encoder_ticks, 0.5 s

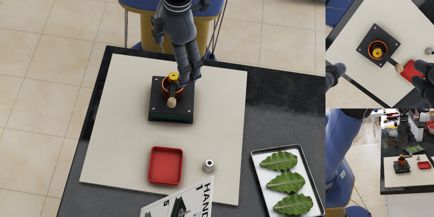R joints 144 12 -110 101 -74 50 138, 632 69 242, 1 -1 -100, 79 61 0, 116, tips 0 -70 177, 15 68 178, -15 68 178. Torso joints 483. Camera 1299 131 1122, -51 -6 -86, -15 99 2
3688,2186,791,3194,1211,2614,3620,116,0,-70,177,15,68,178,-15,68,178,483

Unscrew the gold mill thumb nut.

3689,2196,793,3226,1236,2611,3805,104,0,-68,177,15,66,178,-15,66,178,482
